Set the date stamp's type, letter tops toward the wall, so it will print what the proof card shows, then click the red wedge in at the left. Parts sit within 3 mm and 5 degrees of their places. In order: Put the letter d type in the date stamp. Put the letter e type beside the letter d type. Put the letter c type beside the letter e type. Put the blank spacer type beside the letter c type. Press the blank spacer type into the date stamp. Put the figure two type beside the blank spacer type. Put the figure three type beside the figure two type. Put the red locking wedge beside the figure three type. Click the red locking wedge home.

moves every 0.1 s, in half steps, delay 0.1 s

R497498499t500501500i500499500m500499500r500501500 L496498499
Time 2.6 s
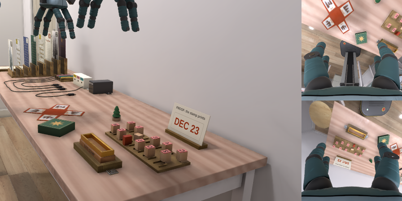C514 R474503427500600500415500553112t519434631i519566631m481566631r481434631e463469354 L420513503500600500585500447112t519566631i519434631m481434631r481566631e344471502

R497502499500496500500t500512500i500488500m500488500r500512500
R499508498502492499500 L493496498
R503518495501482497500t500511500i500489500m500489500r500511500 L486494496
R506530492503470497500t500511499i500490499m500490499r500510499e505522488 L479492494
R512544490503456495500t500511500i500489500m500489500r500510500e503526484 L475488493
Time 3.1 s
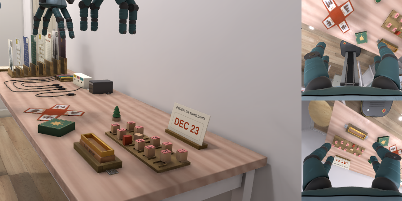C514 R475505427500600501412500547090t519447631i519553632m481553632r481447632e464470354 L419513503500600500585500447112t519566631i519434631m481434631r481566631e343471502

R516556491504442492500t500511500i500489500m500489500r500511500e500528479 L470486493
R520568491503430489500t500512500i500489500m500489500r500511500e504540480 L468486493
R523576493502420485500t500511500i500489500m500489500r500511500e506546479 L468486493
R524580497498410482500t500512500i500489500m500489500r500511500 L470486493
R523584501495402478500t500512500i500488500m500488500r500511500 L473486494
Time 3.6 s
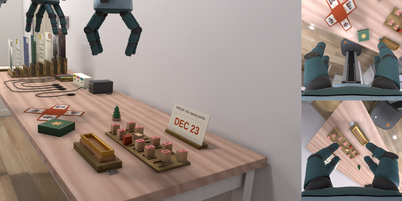C514 R479518426506600504400506503056t519465631i519538631m481538631r481462631e465478350 L413510501500600500585500447112t519566631i519434631m481434631r481566631e338470504

R523584505494398475500t500505500i500488500m500488500r500512500 L475488495
R522584510491394471500t500505500i500495500m500495500r500505500 L480492496
R520580517490392468500i500495500m500495500r500506500 L486494496
R518578524489390464500t500504499i500495499m500495499r500505499
R515574529487388460500t500509497i500486496m500486496r500513496 L496498499
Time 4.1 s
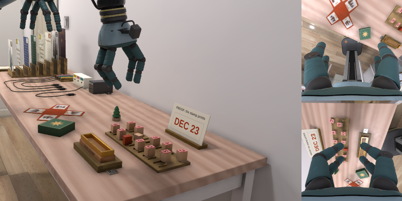C514 R485536428520598508428520434035t519475631i519526632m481526632r481473632e464481347 L409508500500600500585500447112t519566631i519434631m481434631r481566631e335468506

R513570536487386458500t500501500i500499500m500499500r500502500
R507566542485384459500t500498501
R502562547485382459500
R497558551485378459500
R493554557485376461500i500501500m500501500
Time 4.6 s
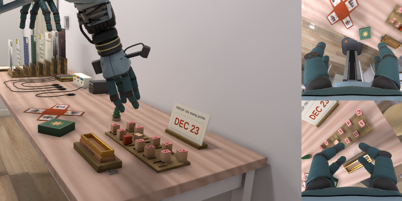C514 R488552438536590524517519403031t519476631i519524631m481524631r481477631e467484350 L409508501500600500585500447112t519566631i519434631m481434631r481566631e334468506

R488550561486374462500r500499500
R486546563487374466500
R483542566487372471500
R482536569488372476500
R480528571488374483500
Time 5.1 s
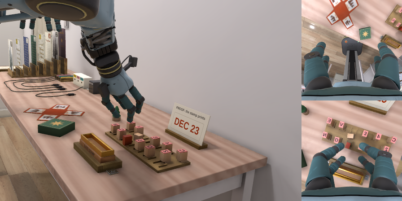C514 R486561450527586543585500447032t519476631i519524631m481524631r481476631e470490353 L409508500500600500585500447112t519566631i519434631m481434631r481566631e334468506

R482522571491378490500
R481518567491388497500
R482512562492396502500
R481506554493410504500
R482502548494424506500
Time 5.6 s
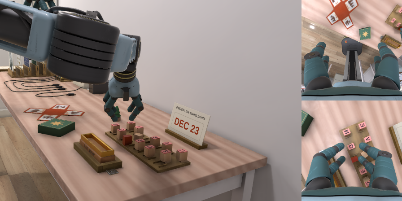C514 R482566464492589544596495527032t519476631i519524631m481524631r481476631e474512362 L410508500500600500585500447112t519566631i519434631m481434631r481566631e334468506

R484500536495442506500
R489498524497460505500
R492498513499476503500
hold
hold
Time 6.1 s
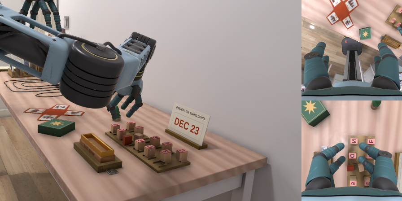C514 R479566470474590536581500558032t519476631i519524631m481524631r481476631e475524376 L409508501500600500585500447112t519566631i519434631m481434631r481566631e334468506

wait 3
L496500499
R496496499 L493498498
hold
hold
R497498499
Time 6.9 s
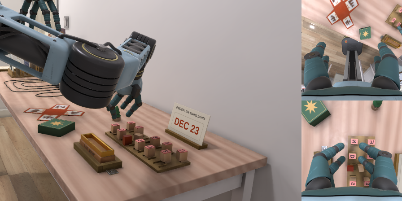C514 R479566470474590536581500559032t519476631i519524631m481524631r481476631e475524377 L409508500500600500585500447112t519566631i519434631m481434631r481566631e334468506

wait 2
R497498499500508500500
R498498501498518501500
R500498500498538501500
R503498501500556500500
R504498501499576498500
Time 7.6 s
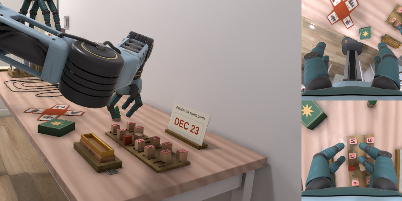C514 R479566471479590538588501548032t519476631i519524631m481524631r481476631e475524376 L409508500499600500585500447112t519566631i519434631m481434631r481566631e334468506

R504498501499590498500
R506498500500600500500
R506498500502608499500
R508500498502612499500
R508500498502614499500
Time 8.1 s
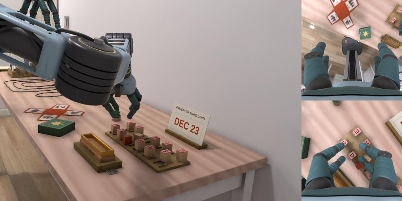C514 R482566471511590542597500474032t519476631i519524631m481524631r481476631e474522372 L409508500499600500585500447112t519566631i519434631m481434631r481566631e334468506

R507502496502616499500
R506504494501616497500
R504508492499616498500
R501512491499616498500e485544580
R499514490500616500500e493520584
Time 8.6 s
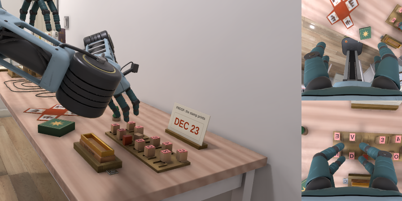C514 R485568469539590520546500411032t519476631i519524631m481524631r481476631e472531383 L409508500499600500585500447112t519566631i519434631m481434631r481566631e334468506

R499516490499616498500e501494584
R498516488497614499500e507476582
R496514489497614499500e506468578
R494514489499610498500e504464574
R495512491499606498500e503462564
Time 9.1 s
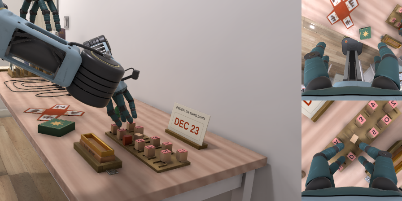C514 R485571467542590488473500404032t519476631i519524631m481524631r481476631e473529396 L409508500499600500585500447112t519566631i519434631m481434631r481566631e334468506

R495510491500594500500e502464554
R496506493500580500500e501468544
R494504495500560500500e499474532
R495502497500542500500
Re500486513
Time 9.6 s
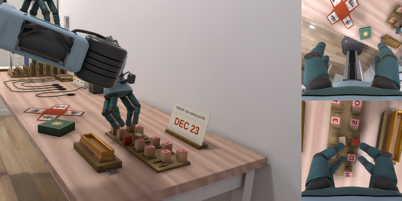C514 R484574465528590466423499436032t519476631i519524631m481524631r481476631e473522407 L409508500500600500585500447112t519566631i519434631m481434631r481566631e334468506

R497500499502510499500
hold
hold
hold
R496506499
R496514499e500496506
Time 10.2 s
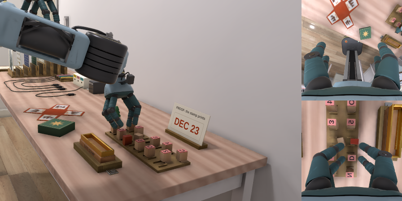C514 R484574465526590465419500441032t519476631i519524631m481524631r481476631e474520408 L409508500500600500585500447112t519566631i519434631m481434631r481566631e334468506

R496522499e499498509
R497524499e499496511
R497522499500502500500
R497516499t500505500i500495500m500495500r500506500
hold
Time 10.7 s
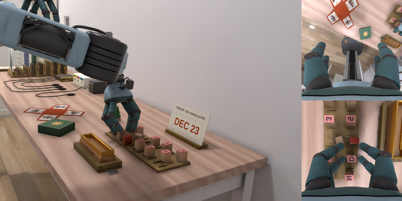C514 R484578465526590464419500441032t519476631i519524631m481524631r481476631e473520408 L409508500500600500585500447112t519566631i519434631m481434631r481566631e334468506

Rt500505500i500495500m500495500
Rt500506498i500491497m500491497r500509497
Rt500511496i500483494m500483494r500517494
R499490498500498500500t500499500i500500501m500499500r500501500
R499480496500494500500i500505502r500499500e506484498
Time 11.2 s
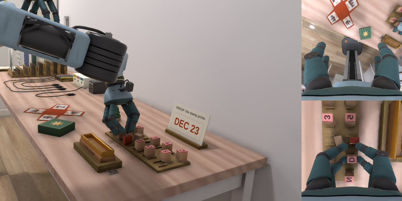C514 R483579465525590464419500442011t519486629i519513629m481518631r481482631e473520408 L409508500500600500585500447112t519566631i519434631m481434631r481566631e334468506

R498466492500480500500t500494502r500499500e513470488
R497456484500466500500e517464476
R497450476500448500500r500501500
R497452470500432500500m500498500
R495464466500416500500
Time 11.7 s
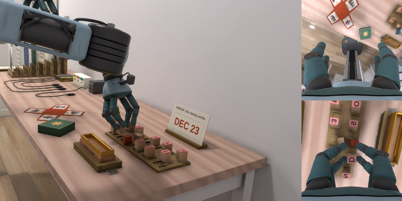C514 R484573463531590469430500429020t519482631i519518631m481519631r481481631e476515404 L409508500500600500585500447112t519566631i519434631m481434631r481566631e334468506

R494476462500404500500r500502500
R494488460498398501500
R491494459498394501500
R491498459498394501500r500503499
R489498457500394500500m500498499
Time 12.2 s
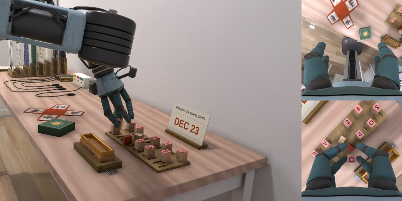C514 R483568456544590496490500401020t519482631i519518631m481519632r481481632e479510385 L409508500500600500585500447112t519566631i519434631m481434631r481566631e334468506

R487498458500394500500
R484498457500394500500
R484498457500392500500m500497499
R484498455500392500500
R484498455501392502500
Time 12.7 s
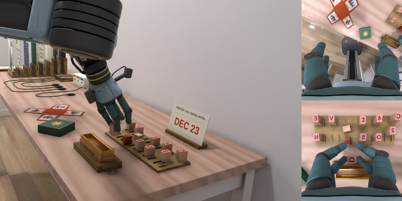C514 R481568448535590527562499422020t519482631i519518631m481519631r481481631e474503359 L409508500500600500585500447112t519566631i519434631m481434631r481566631e334468506

R484496455501394502500r500503499
R483496453501394502500
R483496453502394499500
R483498453503396501500e470490465
R484498455501402502500
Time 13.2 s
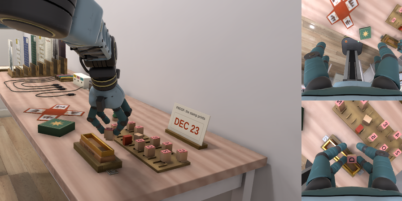C514 R477568438506590543599499488020t519482631i519518631m481519631r481481631e464495343 L409508500500600500585500447112t519566631i519434631m481434631r481566631e334468506

R485498459501412502500m500496499
R487498464501424502500
R489500472501442502500
R491498480500460500500
R494498489498478501500
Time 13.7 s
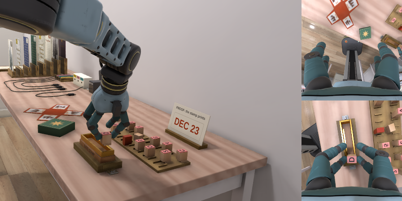C514 R473568430479590539588500547020t519482631i519518631m481519631r481481631e461495340 L409508500500600500585500447112t519566631i519434631m481434631r481566631e334469506

R496498495
hold
hold
R497502499
R497508499m500496499r500504498
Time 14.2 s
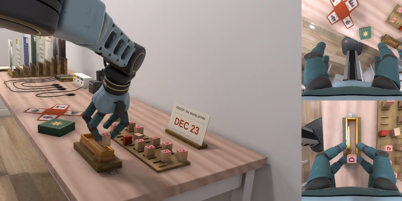C514 R473568429475590536583500556020t519482631i519518631m481519631r481481631e461495340 L409508500500600500585500447112t519566631i519434631m481434631r481566631e334469506

R499514498
R499518498r500504499
R501518496
R499516496
R499512496
